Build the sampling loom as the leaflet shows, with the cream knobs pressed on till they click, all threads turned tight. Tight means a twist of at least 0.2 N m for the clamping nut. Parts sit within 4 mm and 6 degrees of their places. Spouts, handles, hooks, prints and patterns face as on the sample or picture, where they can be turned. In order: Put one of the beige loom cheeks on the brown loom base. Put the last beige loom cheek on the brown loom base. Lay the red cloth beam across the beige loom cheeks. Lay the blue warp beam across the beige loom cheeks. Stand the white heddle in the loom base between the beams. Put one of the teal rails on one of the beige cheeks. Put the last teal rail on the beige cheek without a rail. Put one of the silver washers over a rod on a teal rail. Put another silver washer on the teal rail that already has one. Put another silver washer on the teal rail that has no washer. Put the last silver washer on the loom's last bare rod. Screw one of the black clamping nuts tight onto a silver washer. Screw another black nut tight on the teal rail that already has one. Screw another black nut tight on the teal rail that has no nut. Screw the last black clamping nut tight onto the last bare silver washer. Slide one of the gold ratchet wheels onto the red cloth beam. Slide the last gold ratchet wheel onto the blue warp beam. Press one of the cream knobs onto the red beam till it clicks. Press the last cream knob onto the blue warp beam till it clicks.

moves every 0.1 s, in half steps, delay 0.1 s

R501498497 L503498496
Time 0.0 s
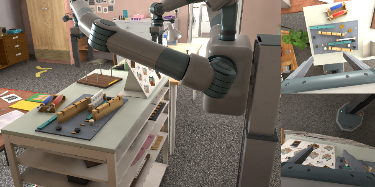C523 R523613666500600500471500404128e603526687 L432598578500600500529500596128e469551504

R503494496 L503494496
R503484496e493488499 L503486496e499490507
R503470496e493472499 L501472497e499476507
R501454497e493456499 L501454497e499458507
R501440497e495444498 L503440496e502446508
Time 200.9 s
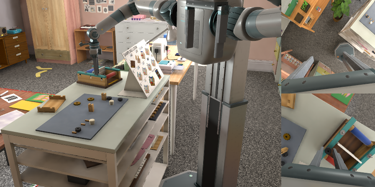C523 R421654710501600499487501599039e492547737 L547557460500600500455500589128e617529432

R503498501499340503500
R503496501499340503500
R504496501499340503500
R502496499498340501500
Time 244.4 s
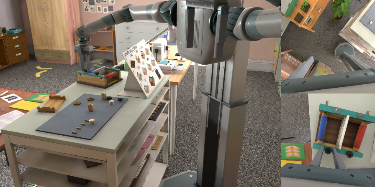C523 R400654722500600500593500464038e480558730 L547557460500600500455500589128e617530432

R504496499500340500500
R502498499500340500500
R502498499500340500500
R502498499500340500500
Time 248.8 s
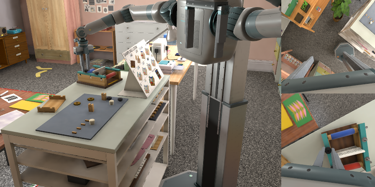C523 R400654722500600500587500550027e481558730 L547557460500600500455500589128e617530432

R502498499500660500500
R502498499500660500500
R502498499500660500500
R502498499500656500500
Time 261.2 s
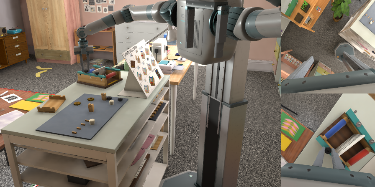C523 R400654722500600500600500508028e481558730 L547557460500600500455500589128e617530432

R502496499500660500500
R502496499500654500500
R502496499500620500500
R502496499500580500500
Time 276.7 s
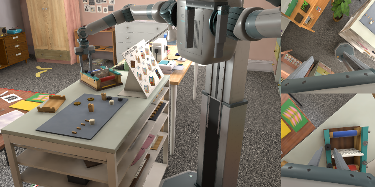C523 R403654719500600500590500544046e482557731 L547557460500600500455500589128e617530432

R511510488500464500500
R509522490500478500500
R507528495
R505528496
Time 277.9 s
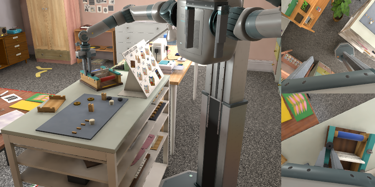C523 R405659717500600500577500563021e482559731 L547557460500600500455500589128e617530432

hold
R504496494501490502500
R509496489501482502500
R511496483501474502500
R515496482500472500500
R515496482500470500500
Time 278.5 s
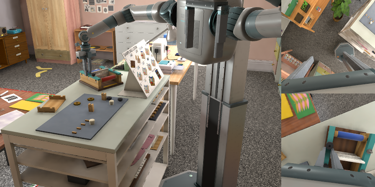C523 R405659715500600500572500569021e482558731 L547557460500600500455500589128e617530432

R515496482500470500500
R515496482500470500500
R515496482500470500500
R514496480500470500500
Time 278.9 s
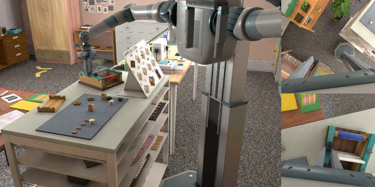C523 R407659713500600500562500579021e483557731 L547557460500600500455500589128e617530432

R514496480500470500500
R514496480500472500500
R513496483500474500500
R511496488
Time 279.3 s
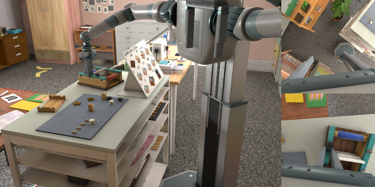C523 R409659710500600500550500587021e484557732 L547557460500600500455500589128e617530432

R508496493500488500500
hold
hold
hold
R502496499500496500513
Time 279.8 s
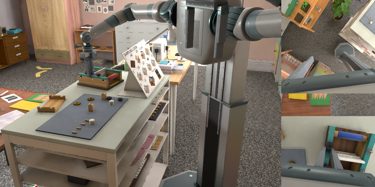C523 R410659709500600500545500589021e484556732 L547557460500600500455500589128e617530432

hold
hold
hold
hold
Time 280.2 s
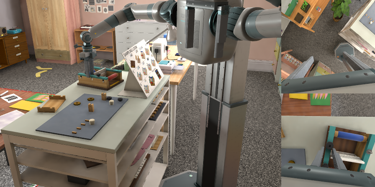C523 R410659709500600500544500590034e484556732 L547557460500600500455500589128e617530432

hold
R502484499
R504464499
R504438499
R504416501
R504404501
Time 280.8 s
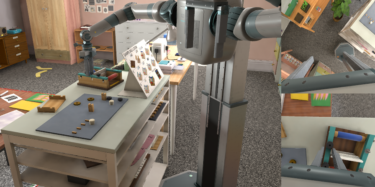C523 R410655708500600500543500590034e485555733 L547557460500600500455500589128e617530432

R503402501
R503416501
R502436499
R502460499
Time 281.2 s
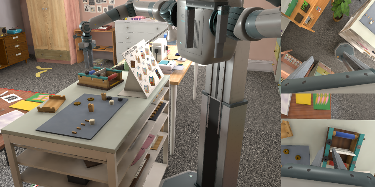C523 R410642709500600500543500590034e488549735 L547557460500600500455500589128e617530432

R502478499
hold
hold
hold
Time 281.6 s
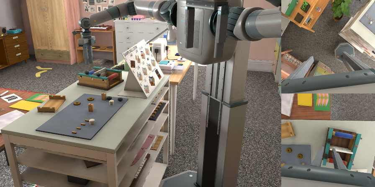C523 R410637709500600500543500590034e488548735 L547557460500600500455500589128e617530432

B500501500
B504506500
B511515500
B520526500
B528536500
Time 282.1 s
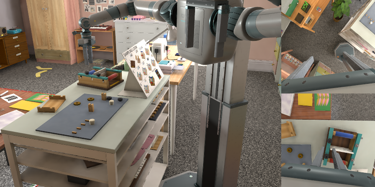C523 R410637707500600500543500590034e488548732 L547557459500600500455500589128e616530429

B534545500
B538550499
B539553499
B539552500
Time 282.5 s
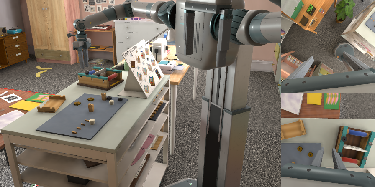C523 R406637684500600500543500590034e484548711 L543558435500600500455500589128e613530408

B537549500
B533543500
B527536500
B520527500
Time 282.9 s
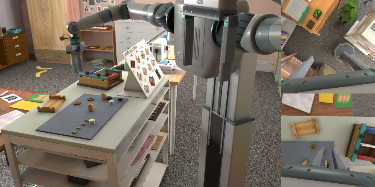C523 R402636659500600500544500590034e480548686 L538558410500600500455499589128e608530383

B512516500
R503500508498500501500
hold
hold
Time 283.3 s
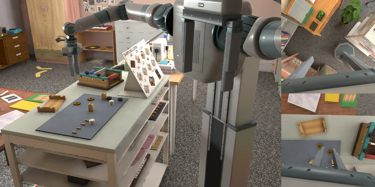C523 R400636649500600501543499590034e479548677 L537558400500600501455499589128e606530373

hold
R500498494
hold
hold
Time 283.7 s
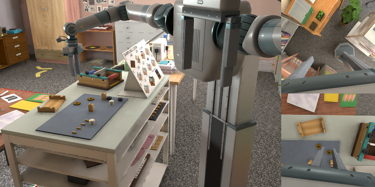C523 R400637651500600500544500590034e478548677 L537557403500600500455500589128e606530373

hold
hold
hold
hold
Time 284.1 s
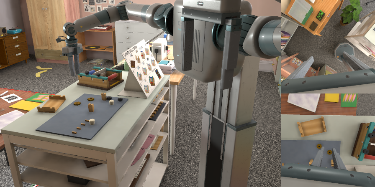C523 R400637650500600500544500590034e478548677 L537557402500600500455500589128e606530373

hold
hold
hold
E495499
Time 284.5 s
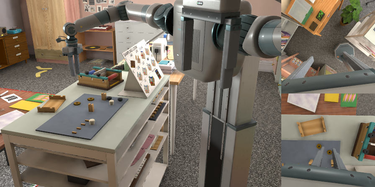C523 R400637650500600500544500590034e478548677 L536557402500600500455500589128e606530373

E478493
E457486
E445483
E455486
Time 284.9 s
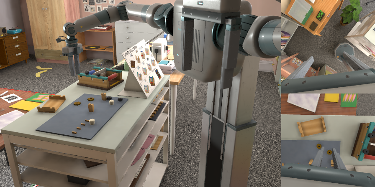C523 R400637651500600500544500590034e478548677 L537557402500600500455500589128e606530373

hold
hold
hold
hold
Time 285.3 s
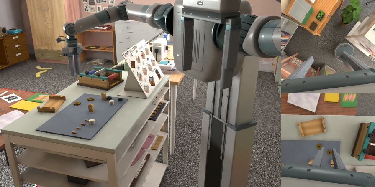C523 R400637650500600500544500590034e478548677 L537557402500600500455500589128e606530373

hold
hold
R525502499500498500500
R552506496500494500500
R588512494500488500500
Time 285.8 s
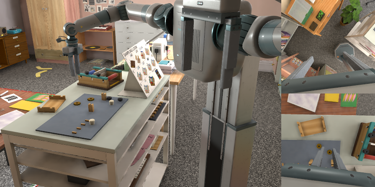C523 R401637650500600500543500590034e479548677 L536557402500600500455500589128e606530373

R617516491500484500506
R639520489500480500500
R652524487500480500500
R657530487500480500500
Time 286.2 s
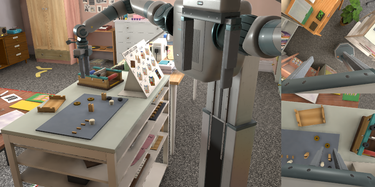C523 R418640649500600501535500593040e487538681 L537557402500600500455500589128e606530373

R654540486497480499500
R642562486497478499500e540460508
R620582489499476498500
R585598492499478498500
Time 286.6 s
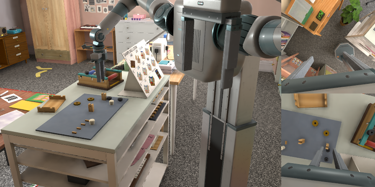C523 R440647647499600500525500597040e496527683 L537557402500600500455500589128e606530373

R551602494499482498500
R524588497
R512566500
R506544501
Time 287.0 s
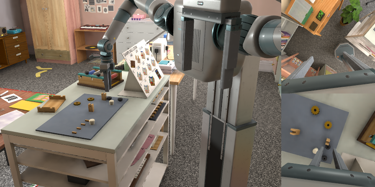C523 R448662646500600500516500599040e494531683 L537557402500600500455500589128e606530373

R503526501
R503514501
hold
hold
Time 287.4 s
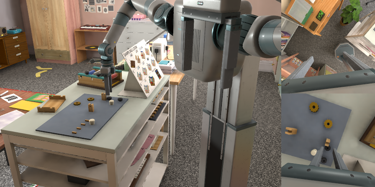C523 R448666647500600500516500599040e491534682 L537557402500600500455500589128e606530373

hold
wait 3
R503512498
R502528496
R502538496
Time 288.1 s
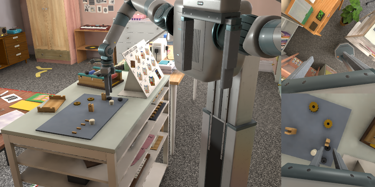C523 R448667647500600500516500599040e491535682 L537557402500600500455500589128e606530373

R501540497
R502532499
R502524499
hold
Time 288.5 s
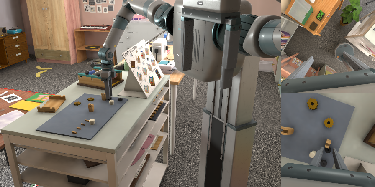C523 R448673646500600500516500599040e488539681 L537557402500600500455500589128e606530373

hold
hold
R503500501500500500460
hold
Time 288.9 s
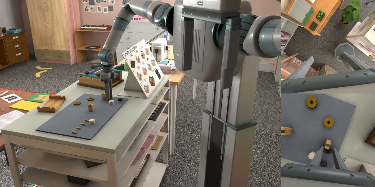C523 R448675646500600500516500599040e487540681 L537557402500600500455500589128e606530373

R503498501
hold
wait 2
R502476499
R502450499
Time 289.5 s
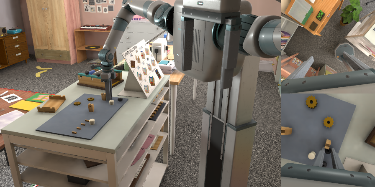C523 R449675646500600500516500599026e487540681 L537557402500600500455500589128e606530373

R501414502501494502500
R500386507501484502500
R494376525500470500500
R486378549500460500500e560418505
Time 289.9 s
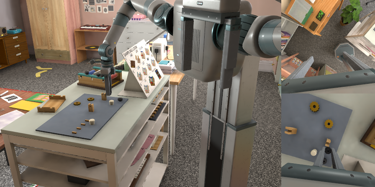C523 R448665646500600500513500599026e491533682 L537557402500600500455500589128e606530373

R475398581499452498500e557434504
R465420607499450498500e550452504
R465440628500448500500e541470505
R468454641500448500500
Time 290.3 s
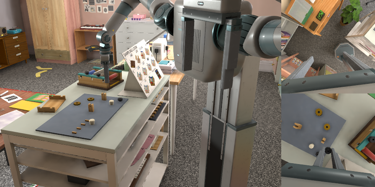C523 R445648656500600500491500600026e500522683 L537557402500600500455500589128e606530373

R475464648500448500500
R483472654500448500500
R490478655501448502500
R500484655501450502500
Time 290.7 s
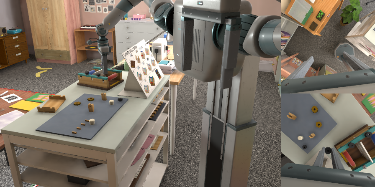C523 R440642678501600500465501594026e505520684 L537557402500600500455500589128e606530373

R508488656501452502500e519530512
R513490657501454502500
R518494656501456502500
R522498656503456501500
